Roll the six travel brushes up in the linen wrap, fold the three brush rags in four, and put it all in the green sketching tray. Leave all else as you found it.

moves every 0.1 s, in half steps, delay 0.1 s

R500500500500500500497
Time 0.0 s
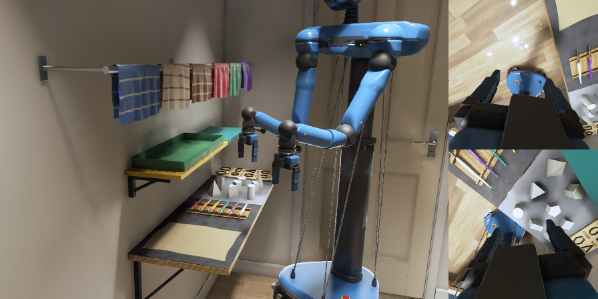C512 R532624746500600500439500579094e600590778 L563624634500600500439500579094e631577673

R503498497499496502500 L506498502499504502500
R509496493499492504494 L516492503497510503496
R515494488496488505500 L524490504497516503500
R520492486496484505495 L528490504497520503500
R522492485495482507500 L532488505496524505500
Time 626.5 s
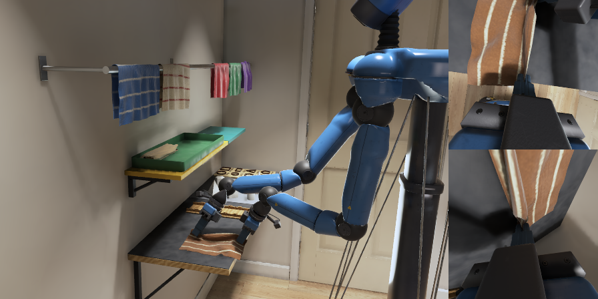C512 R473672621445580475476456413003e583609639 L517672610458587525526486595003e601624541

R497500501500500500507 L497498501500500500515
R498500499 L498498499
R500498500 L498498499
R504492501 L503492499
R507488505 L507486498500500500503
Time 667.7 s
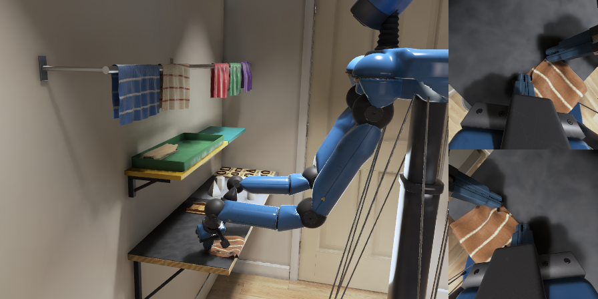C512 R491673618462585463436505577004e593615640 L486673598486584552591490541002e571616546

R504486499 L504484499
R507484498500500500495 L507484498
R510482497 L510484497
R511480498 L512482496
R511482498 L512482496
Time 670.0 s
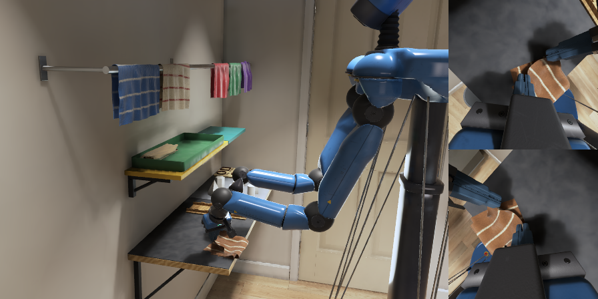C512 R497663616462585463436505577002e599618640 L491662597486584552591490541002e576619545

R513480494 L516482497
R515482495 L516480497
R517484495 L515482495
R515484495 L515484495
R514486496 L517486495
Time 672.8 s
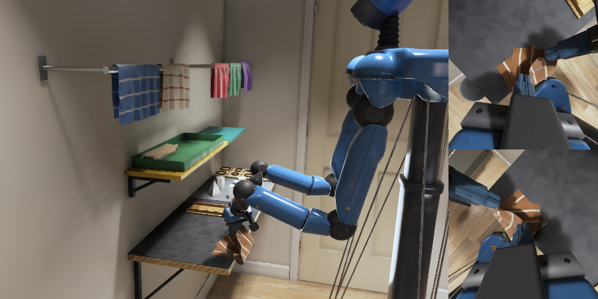C512 R514655611462585463436505577002e615623639 L509654591486584552591490541002e592623540

R481490489 L485488488
R479490488 L484488486
R479490493 L485490488
R480494495 L487492493
R481498500 L487496500
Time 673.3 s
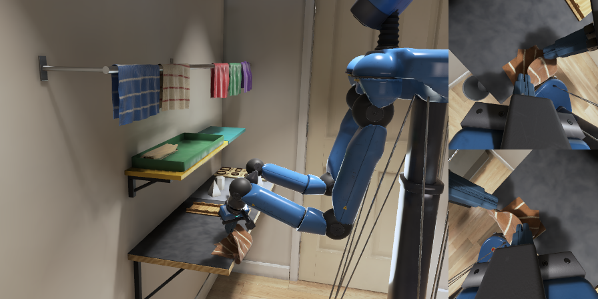C512 R509653609462585463436505577002e609621638 L506651589486584552591490541002e589623540

R483502505 L488500504
R483506505 L488502504
R483508505 L488502504
R483512505 L490502505
R483512505 L490502505
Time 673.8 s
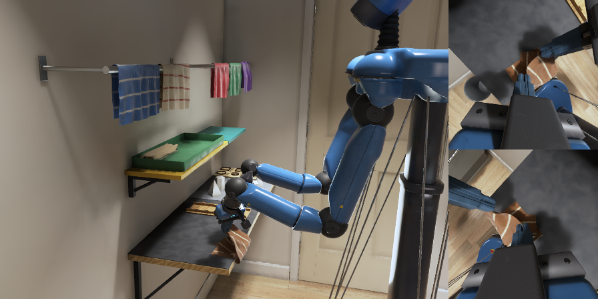C512 R504654610462585463436505577002e605620638 L502651589486584552591490541002e586622541

R483512505 L490502503
R485516505 L492504504
R487518506 L495506509
R487518508 L496508511
R488520510 L498512512
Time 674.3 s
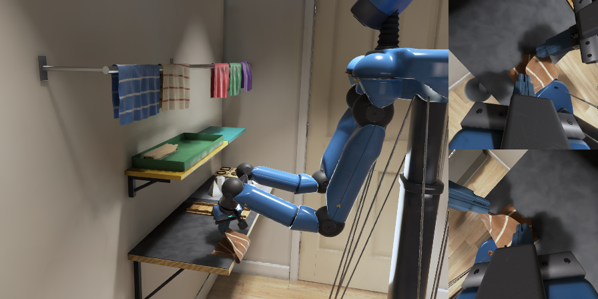C512 R500658611462585463436505577002e601619638 L500652591486584552591490541002e583621542

R492524512 L499514515
R494524511 L500514517
R496522511 L501514515
R499524510 L501512515
R503524510 L504512514
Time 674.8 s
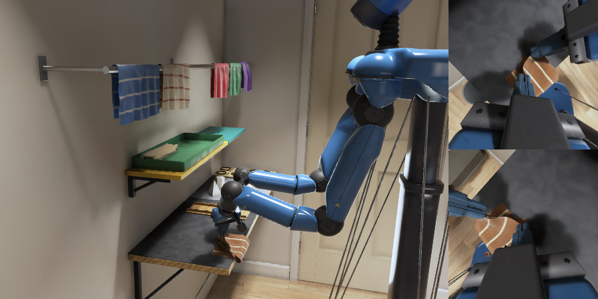C512 R497665614462585463436505577002e600618639 L499656595486584552591490541002e583621543

R503520510 L502510511
R502516507 L501508509
R501510504
hold
hold
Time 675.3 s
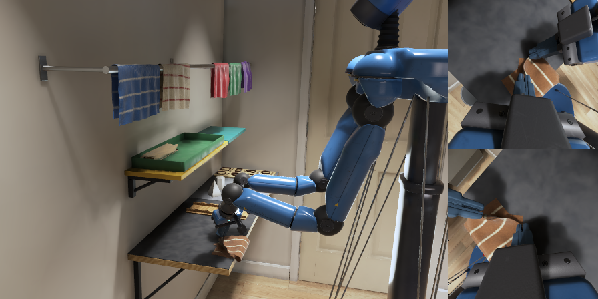C512 R498670616462585463436505577002e600618640 L500659598486584552591490541002e583621543

L502500501
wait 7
R509494499 L506506494
R518490498 L512514490
R522490499 L513518488
R522492499 L512520490
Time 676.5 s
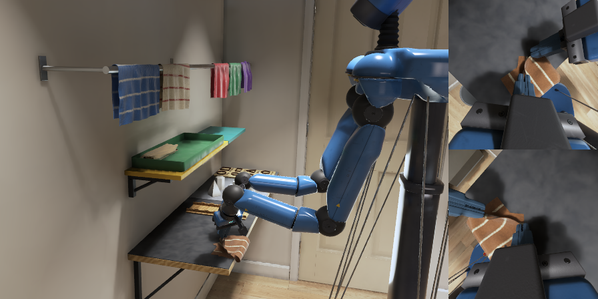C512 R499669616462585463437505577002e602619640 L501661597486584552591490541002e585622543

R517496500 L506520494
R511498500 L501520498
R507500498 L498520499
R507502498 L496518499
R508500501 L496518499
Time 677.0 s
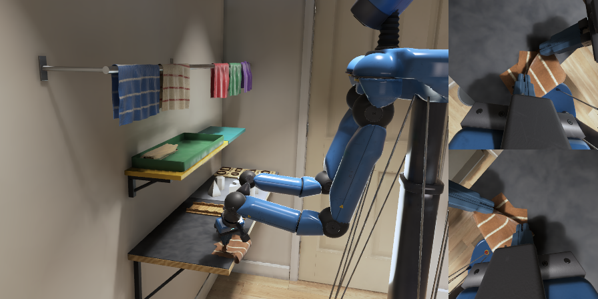C512 R504668616462585463436505577002e606620640 L502666595486584552591490541002e587622542

R506498500 L497514501
R504498499 L499510502
L498506499500498500506
L498504499
hold
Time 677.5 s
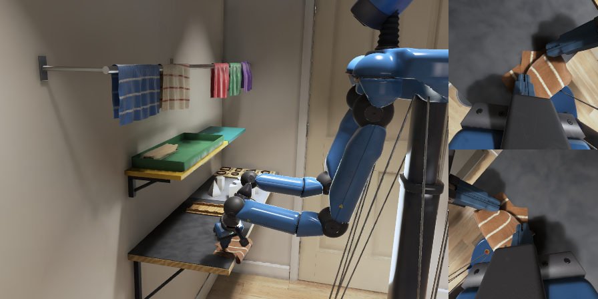C512 R505668616462585463436505577002e607621640 L502670595486584552590490541002e587622542

hold
L500498500500502500507
hold
L500498500500500500507
hold
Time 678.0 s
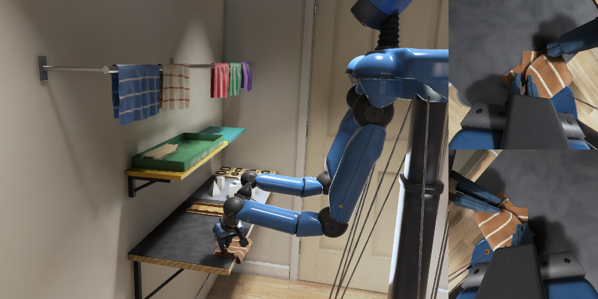C512 R505668616462585463436505577002e607621640 L501670595486584552591490541013e586622542

L500498500499500502503
L500494500
L501488498
L499484497
L495480496500500500505
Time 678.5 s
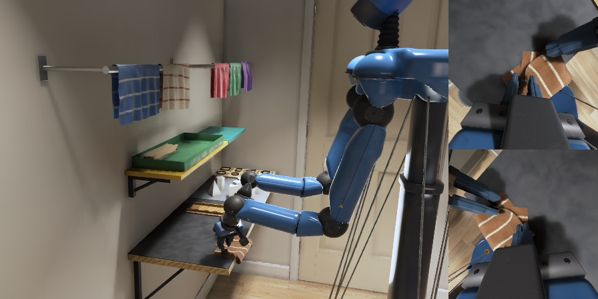C512 R505668616462585463436505577002e607621640 L501669595485584552591491541023e587622542

L494480498
L496484501
L494490504
L491494507498504499500
L489496513496506501500
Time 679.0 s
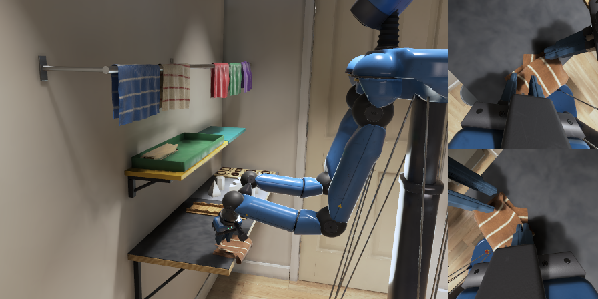C512 R505668616462585463436505577002e607621640 L500664595485584552591491541028e585622542

L487496519497508501500
L485496524497510501500
L484498528495512502500
L484498528495512502500
L484496528495512502500
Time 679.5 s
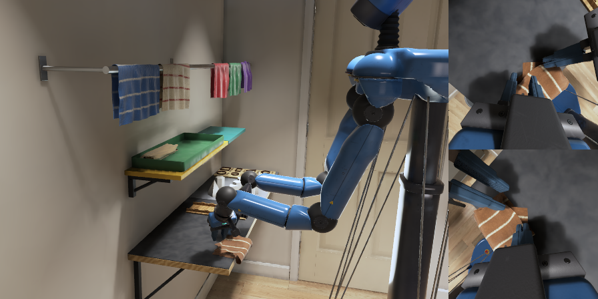C512 R505668616462585463436505577002e607621640 L496664601489586550594493533028e578619546

L484496526495512502500
L486498522495510502500
L490498517497508503500
L491498514497506501500
L495498507
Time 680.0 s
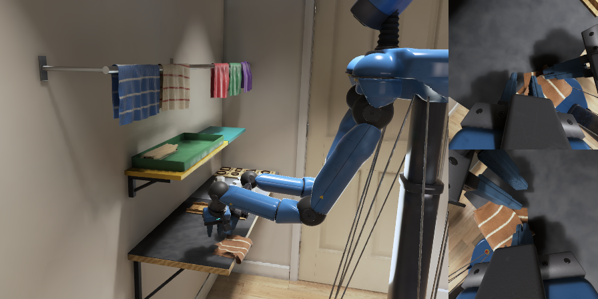C512 R505668616462585463436505577002e607621640 L492663607492588547597496524028e571616550

L499500502500502500500
hold
L500498500
hold
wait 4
L497506503498504506500
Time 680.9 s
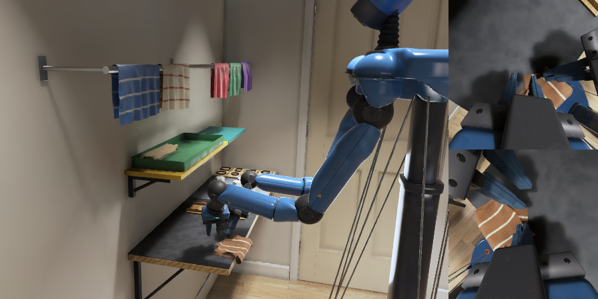C512 R505668616462585463436505577002e607621640 L491663608493588546598497522028e570615551

L493512508496510511500
L493516513493514513500
L491516514493514513500
L493518514496512511500
L496518511497510509500
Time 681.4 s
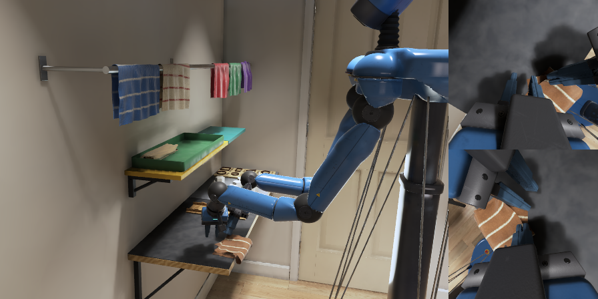C512 R505668616462585463436505577002e607621640 L490666611489589543599506512028e569615553

L500516506498508506500
L501514504
L503516503500504500500
L503516503
L504512501500502500500
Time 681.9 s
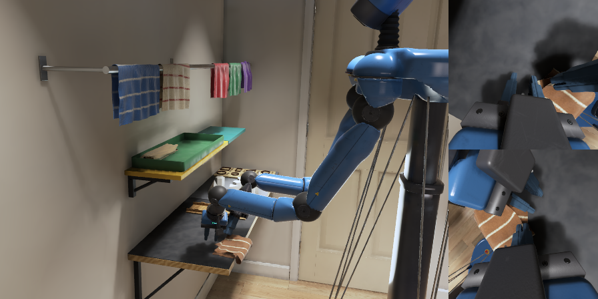C512 R505668616462585463436505577002e607621640 L489671613488590543599511505028e569614554

L502508501
hold
hold
hold
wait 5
L500496500
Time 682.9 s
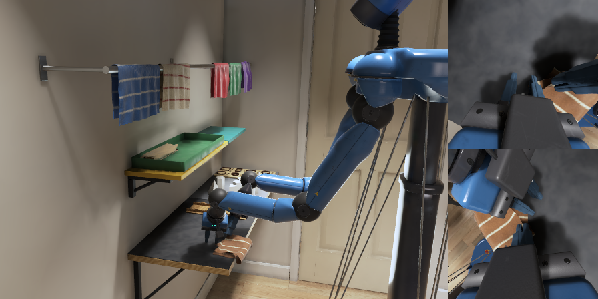C512 R505668616462585463436505577002e607621640 L490673613488590543599511505028e569614554

L501494498500502500500
L501496496
L500498494
L499502496
L501504498
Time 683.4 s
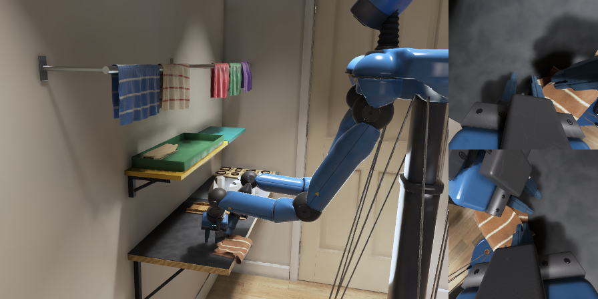C512 R505668616462585463436505577002e607621640 L490673612489590543599511504028e569614554

L500504500
L500504500
L500502500
hold
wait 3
L500502500501500498500
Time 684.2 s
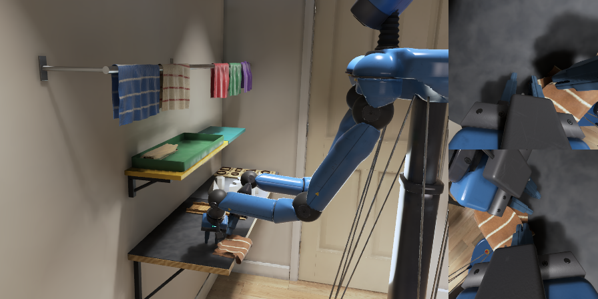C512 R505668616462585463436505577002e607621640 L490674612489590543599511504028e569614554

hold
L500502500500498500500
L497502497502496501500
L492502493500494500500
L489502490500490500500
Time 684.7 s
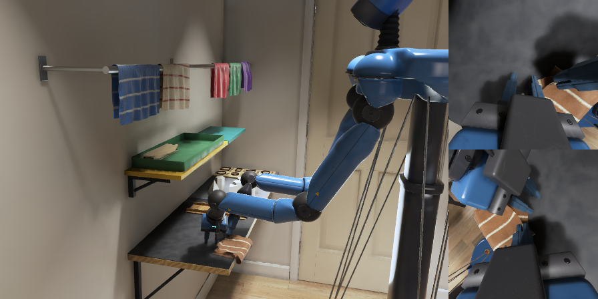C512 R505668616462585463436505577002e607621640 L489674612489589544599510506028e568614553

R500500500 L485502488500488500500
L484504486500486500500
L484504486499486502500
L485504484499486502500
L486506485500486500500
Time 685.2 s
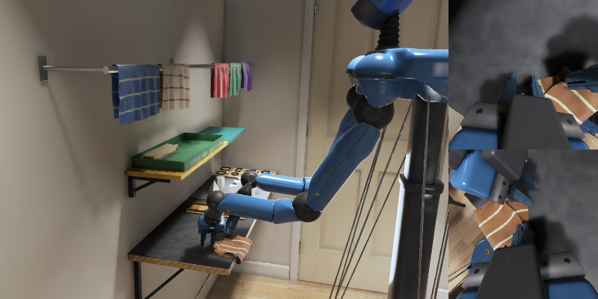C512 R505668616462585463436505577002e607621640 L485674608483589542598510518028e568614553

L488506485498486499500
L490506486498486499500
L491506484499486502500
L491506484499486502500
L493506485498486499500
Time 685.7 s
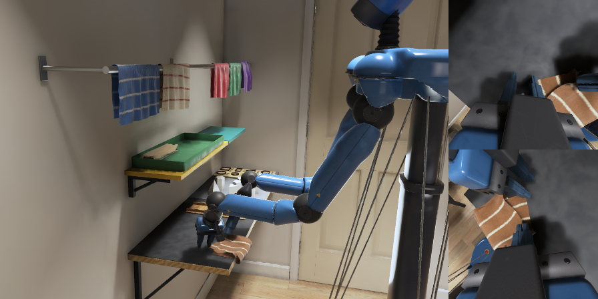C512 R505668616462585463436505577002e607621640 L482674604478589540595510531028e569615552

L492506482498486499500
L492506482500486500500
L493506483499486502500
L493506483497486501500
L494508481498486499500
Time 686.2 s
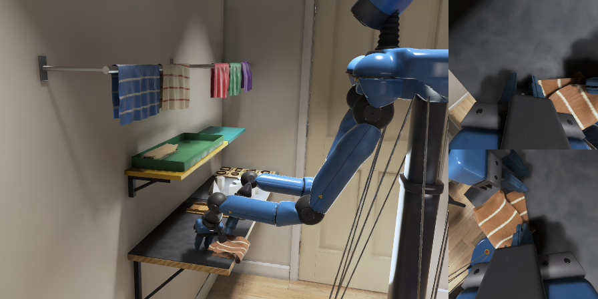C512 R505668616462585463436505577002e607621640 L480674600473589536590510543028e570616550

L495508479500486500500
L496508482499488502500
L495508483497490501500
L496508486498494499500
L498508493498496499500
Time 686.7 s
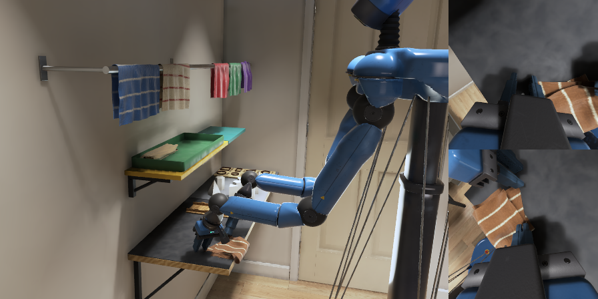C512 R505668616462585463436505577002e607621640 L479674596469589533584510553028e571616549

hold
hold
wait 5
R497502501 L501508496
R494502500 L503508492
R489502500 L503508491
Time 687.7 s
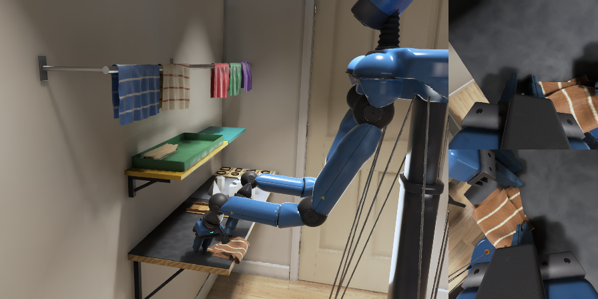C512 R505668616462585463436505577002e607621640 L479674596469589533584509554028e572616549

R489502500 L505508491
R489502500 L507508492
R490504499 L508508490
R490504499 L508508490
R492504499 L508508490
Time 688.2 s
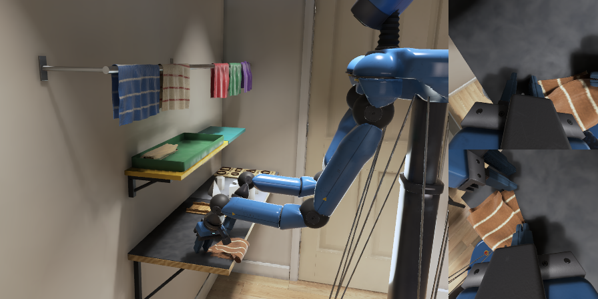C512 R502669616462585463436505577002e604620640 L480674594469589533584510554028e573617548

R490506499 L509508493
R490506499 L509508493
R492506499 L507508492
R494504500 L506508494
hold
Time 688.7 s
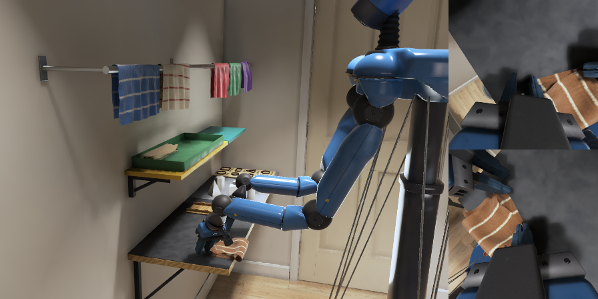C512 R500670615462585463436505577002e602619639 L481674592469589533584510554028e575618547

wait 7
R498500499500500500510
R498500499500500500506
hold
L503506499
hold
L501506498
hold
hold
hold
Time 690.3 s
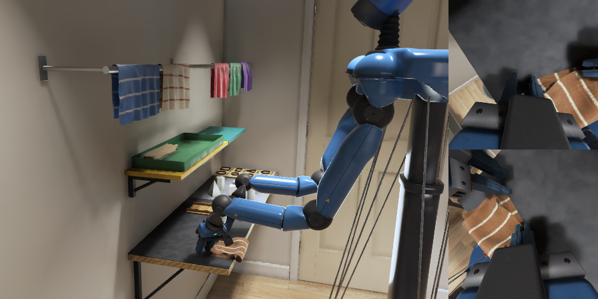C512 R499670615462585463436505577006e602619639 L482674592469589533584510554028e575618547

hold
R500500500500500500508
hold
R499500502500500500514 L501504498
L501502498
R498496499500500500509 L499498497
R499490502 L499492497
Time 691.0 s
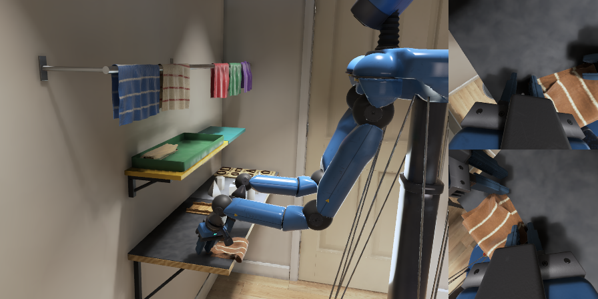C512 R499670616462585463436505577023e602619639 L482674591469589532584510554028e575618547

R501484504500500500503 L497484497
R501478504 L497478497
R501474504 L496476499
R501478504 L497478497
R501482504500500500505 L498480495500502500500
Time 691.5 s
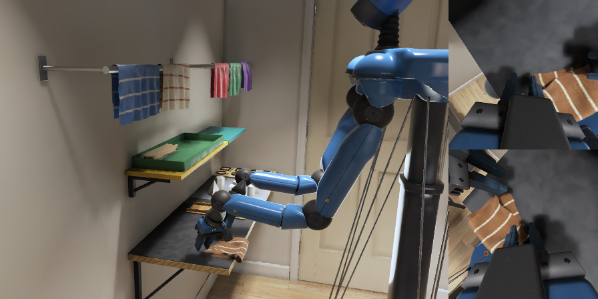C512 R499665617462585463436505577026e601619640 L481669591469589532584510554028e575618547

R501488503502498501500 L499484496499504502500
R503490499504494501500 L500486494499508504500
R503492497505492504500 L503486492498512506500
R503492497508490507504 L503486491499516508500
R505492498510486508500 L504486489499520510500
